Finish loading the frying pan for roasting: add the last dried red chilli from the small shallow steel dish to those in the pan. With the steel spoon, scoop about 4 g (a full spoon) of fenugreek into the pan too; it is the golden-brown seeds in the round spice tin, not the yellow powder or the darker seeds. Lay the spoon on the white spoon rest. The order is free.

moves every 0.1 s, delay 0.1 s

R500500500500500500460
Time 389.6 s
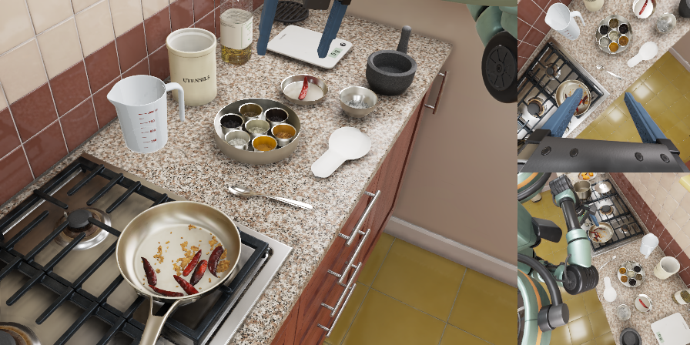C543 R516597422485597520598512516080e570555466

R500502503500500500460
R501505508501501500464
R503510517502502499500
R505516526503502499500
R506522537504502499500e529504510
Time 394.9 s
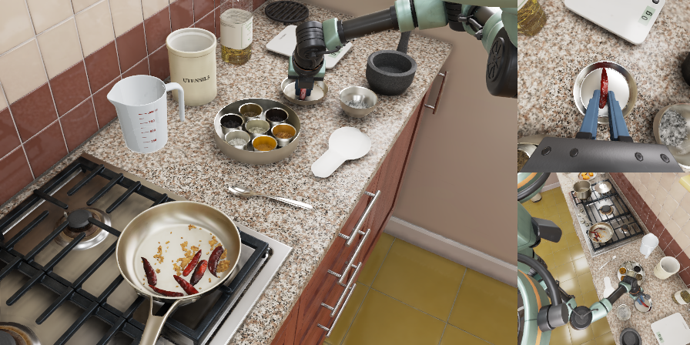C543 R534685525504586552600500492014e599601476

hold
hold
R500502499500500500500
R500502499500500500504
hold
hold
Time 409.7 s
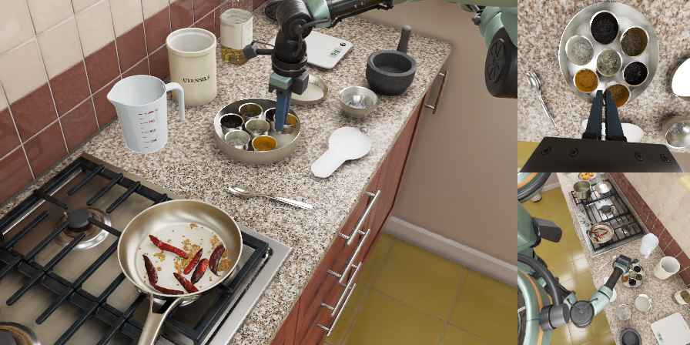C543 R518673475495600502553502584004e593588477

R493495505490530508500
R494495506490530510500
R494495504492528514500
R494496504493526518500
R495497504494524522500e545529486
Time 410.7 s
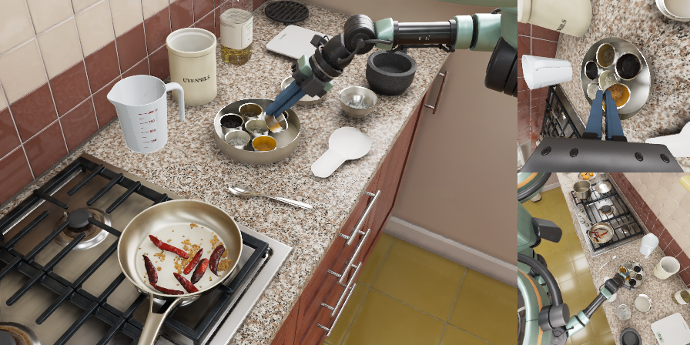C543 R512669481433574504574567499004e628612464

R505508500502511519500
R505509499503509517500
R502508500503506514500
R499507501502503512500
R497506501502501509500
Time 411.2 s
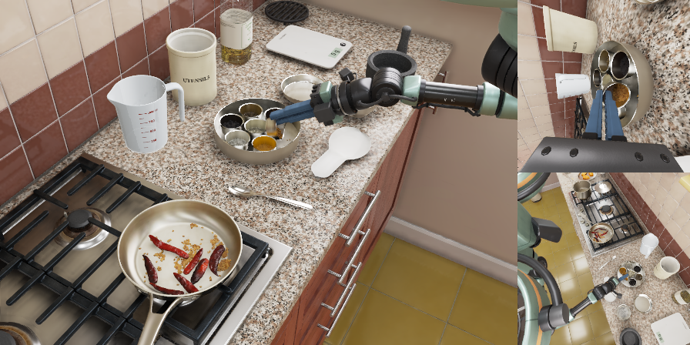C543 R514672481414547522545588489004e639632442

R497504501502500506500
R498502500501500503500
R499500500500500501500
hold
hold
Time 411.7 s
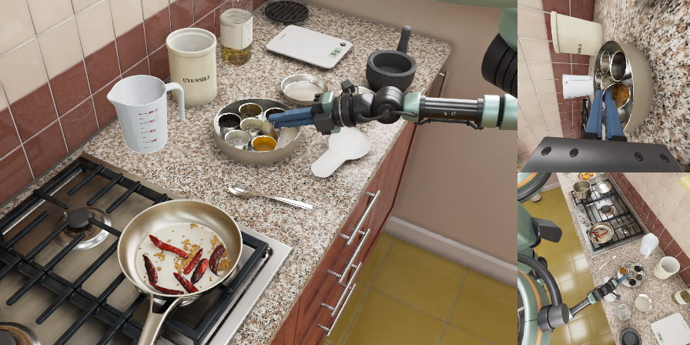C543 R513674481410537524536593491004e639634440

R499501500500500501515
R499502500
R500502500
hold
hold
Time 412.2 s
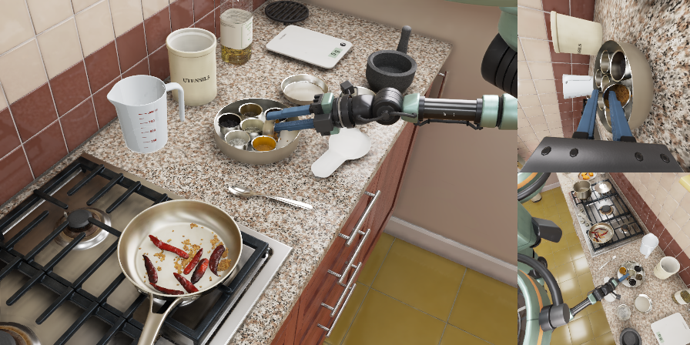C543 R512674481410536523535593491019e639633441

hold
hold
R505498499
R511495497
R515489496502499498500
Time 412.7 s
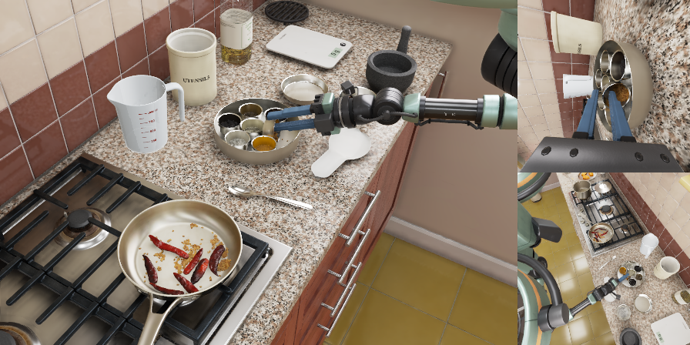C543 R513674481410536523535593491019e640633441

R516482495505497496500
R513478490510493491500e515477506
R507477484516489487509e510476511
R500484477519485484500
R495492471520483482500
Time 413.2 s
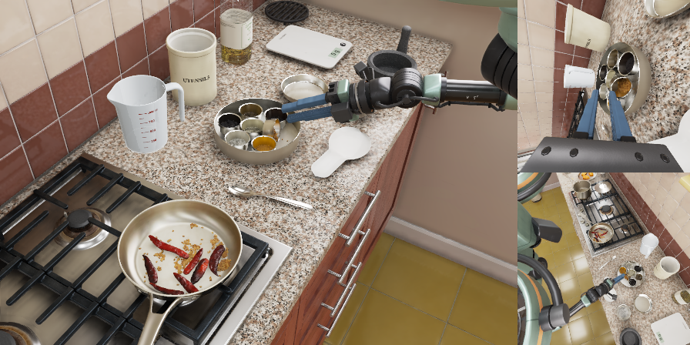C543 R520664476413545521547588509020e647623442

R493497469521483482500
R494498469521483482500e481486528
R494499469520482482500e475482534
R494502469519481482500
R494507468518479482500
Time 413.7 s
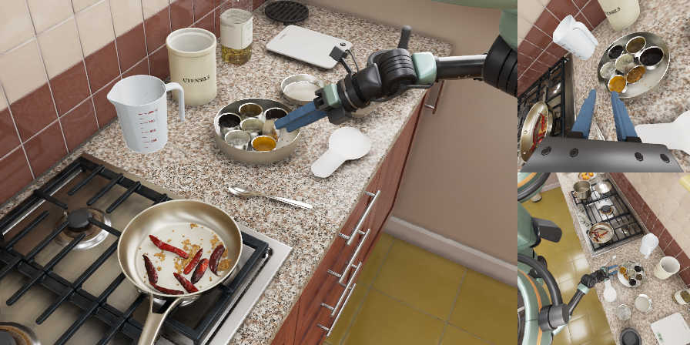C543 R517662459427566516562555557028e639615456

R494511468516478483500
R495515468514478484500
R495517469513478484500
R495515473511480486500e448485518
R496511479509484489500
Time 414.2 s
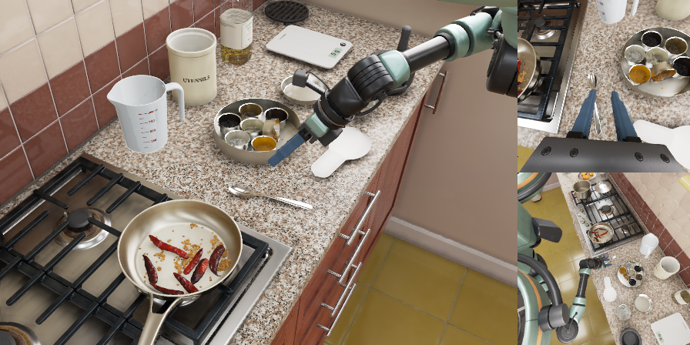C543 R514668442445583512542514590028e613607472

R498508486506489493500
R499505491503494496500
R500502496502497498500
hold
hold
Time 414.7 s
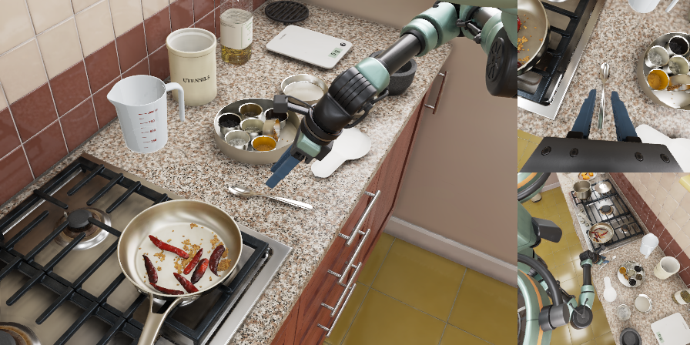C543 R513672434454588512525500597028e598603476

hold
hold
hold
hold
R501505499
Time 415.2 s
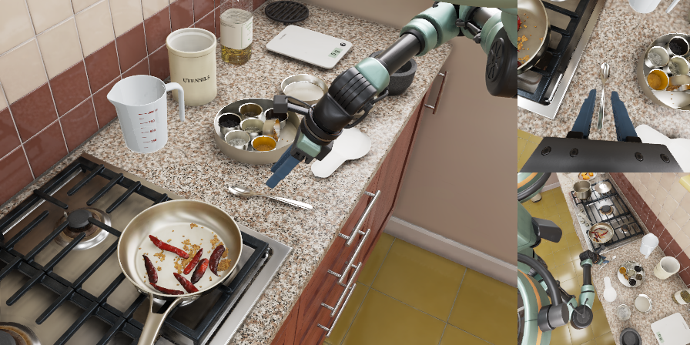C543 R513672434454588512525500597028e598603476

R501510499
R502517499
R503523499
R502523500
R501518500
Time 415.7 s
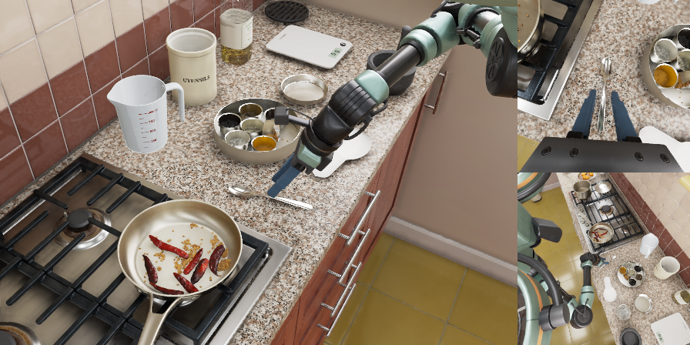C543 R514680434454588512525500597028e599607474

R500513500
R500510500
R500506500
hold
hold
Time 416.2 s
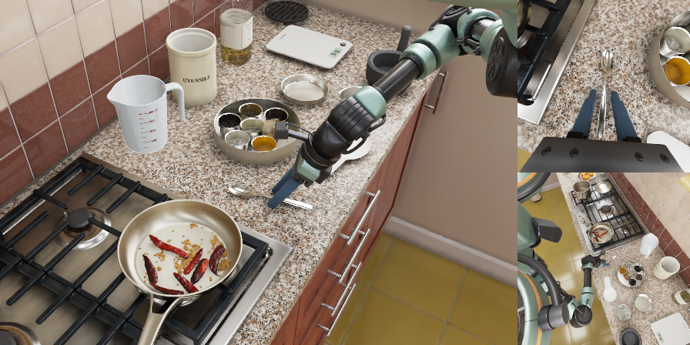C543 R514686434453588512525500597028e600611473

R500502499499500499472
hold
R500502499
hold
hold
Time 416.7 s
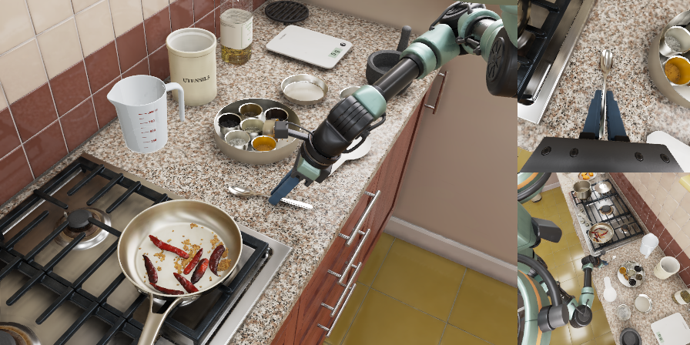C543 R514686434454588511525500597009e600611473

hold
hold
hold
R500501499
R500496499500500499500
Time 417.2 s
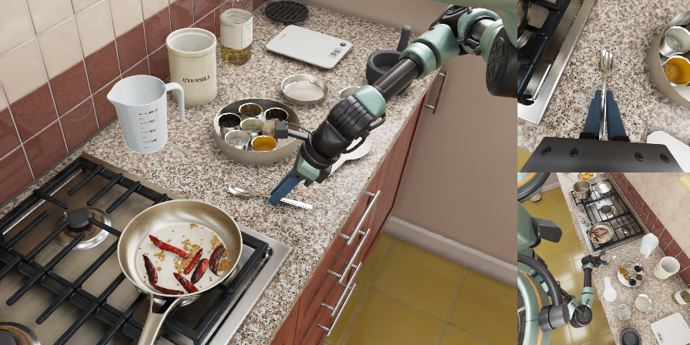C543 R514686434454588512525500597009e600611473

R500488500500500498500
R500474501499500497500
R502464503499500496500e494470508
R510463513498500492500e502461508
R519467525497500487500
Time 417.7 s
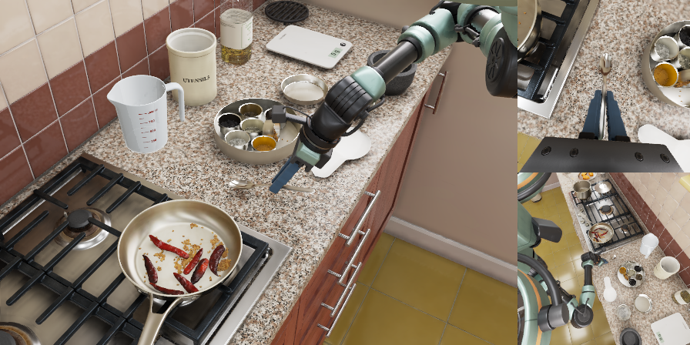C543 R514676435458590511525500597010e598603476

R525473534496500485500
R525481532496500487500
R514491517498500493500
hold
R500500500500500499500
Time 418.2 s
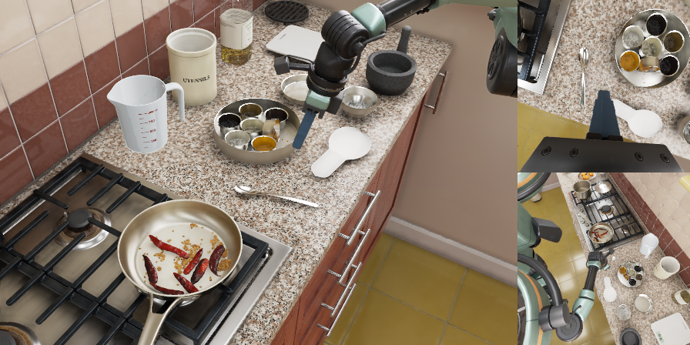C543 R525663448478597506525500597000e606585477

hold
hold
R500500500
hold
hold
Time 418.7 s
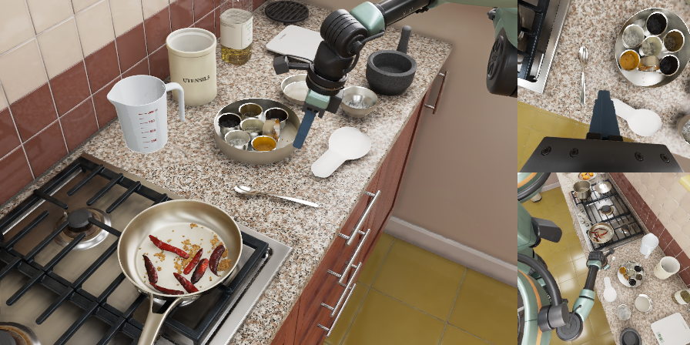C543 R525663449478597505524500597000e605585477

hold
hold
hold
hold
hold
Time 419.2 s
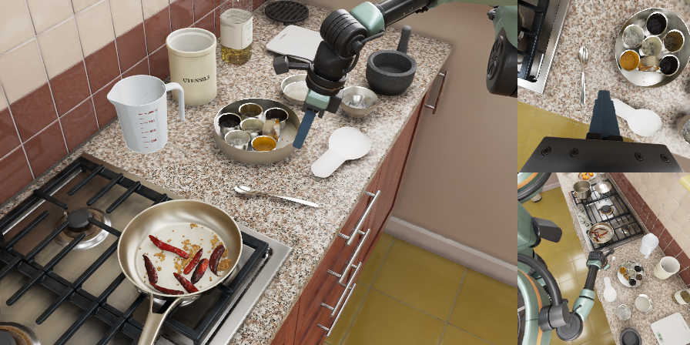C543 R525663449478597506525500597000e605585477

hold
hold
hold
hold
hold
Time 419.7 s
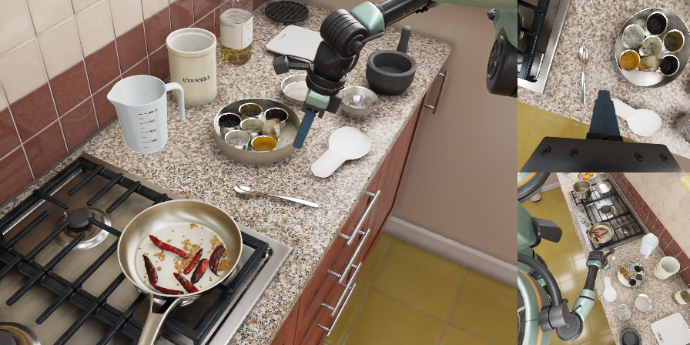C543 R525663449478597506525500597000e605585477

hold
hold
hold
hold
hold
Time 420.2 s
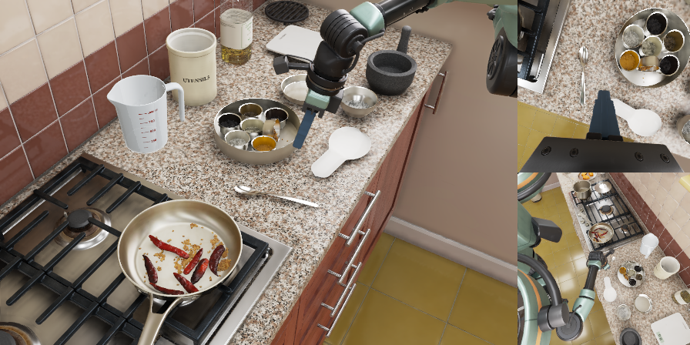C543 R525663449478597506525500597000e605585477

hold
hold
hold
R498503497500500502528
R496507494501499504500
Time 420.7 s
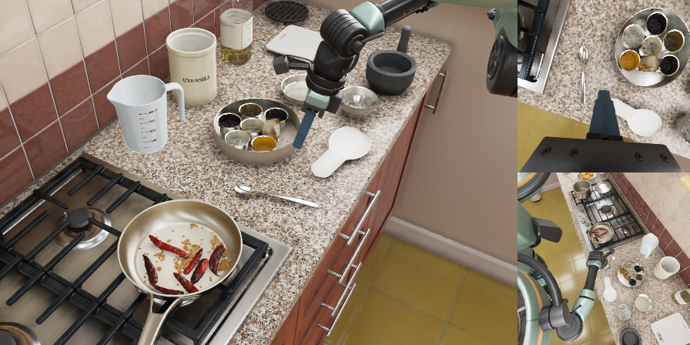C543 R525663449478597506525500597000e605585477

R493514488502499506500
R490520483502498509500
R487524479502498512500
R486526477503498513500
R489525481502498510500
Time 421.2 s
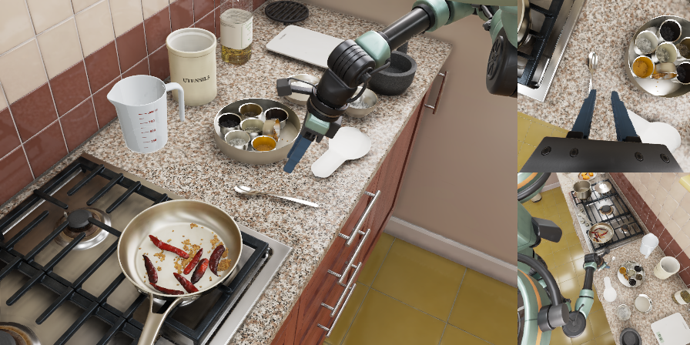C543 R520672441465593508522500598028e605595476

R493523488501499507500
R497520495501500504500
R499516498
R500513500
R500510500
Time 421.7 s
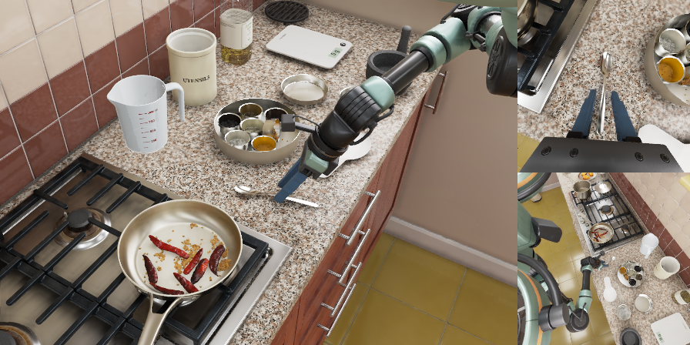C543 R517684435454588510521500598028e604609473

hold
R500501500
hold
hold
R500501500500500500472
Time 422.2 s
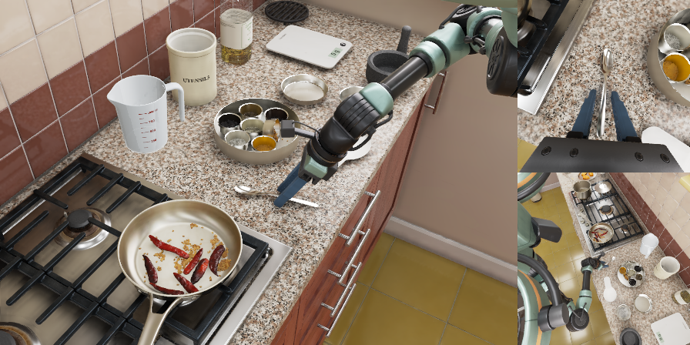C543 R517686435454588510521500598028e604610473

hold
hold
hold
hold
hold
